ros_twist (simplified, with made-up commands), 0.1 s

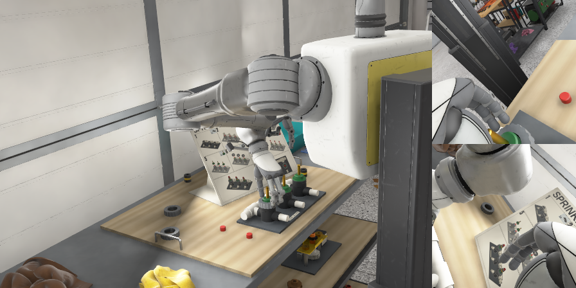R 606 -161 200, 0 1 -100, 55 84 0, 76, tips 11 5 134, 26 97 136, 7 97 136, -11 43 71. L 468 -10 94, 0 0 -100, 100 -4 0, 62, tips 12 -11 134, 25 -89 136, 5 -88 135, -11 -45 62. Base. Camera -700 833 741, 83 -47 -30, -52 -85 -7

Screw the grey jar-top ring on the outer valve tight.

right_twist: {linear: {x: 0.000, y: 0.000, z: 0.000}, angular: {x: 0.00, y: 0.00, z: 0.00}}
right_gripper: {position: 0.076}
right_thumb: {thumb_x: 0.000, thumb_y: 0.000, thumb_z: 0.000}
right_index: {index_x: 0.000, index_y: 0.000, index_z: 0.000}
right_middle: {middle_x: 0.000, middle_y: 0.000, middle_z: 0.000}
right_ring: {ring_x: 0.000, ring_y: 0.000, ring_z: 0.000}
left_twist: {linear: {x: -0.001, y: 0.005, z: 0.147}, angular: {x: 0.00, y: 0.00, z: 0.00}}
left_gripper: {position: 0.076}
left_thumb: {thumb_x: 0.000, thumb_y: 0.000, thumb_z: 0.000}
left_index: {index_x: 0.000, index_y: -0.010, index_z: 0.000}
left_middle: {middle_x: 0.000, middle_y: -0.014, middle_z: 0.000}
left_ring: {ring_x: 0.000, ring_y: 0.000, ring_z: 0.000}
cmd_vel: {linear: {x: 0.000, y: 0.000}, angular: {z: 0.00}}
